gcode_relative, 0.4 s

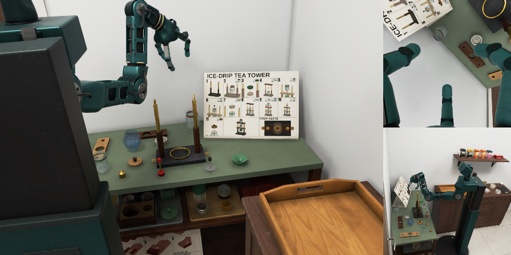R 553 -299 400, 29 -19 -94, -22 94 -25, 89, tips 0 -53 152, 46 26 152, -46 26 152. Base. Camera -653 -285 743, 88 -4 -47, -9 -99 -7

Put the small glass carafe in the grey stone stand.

G91 G1 X0.2 Y-0.3 Z-34.8 A0.0 B0.0 C0.0 S88.8
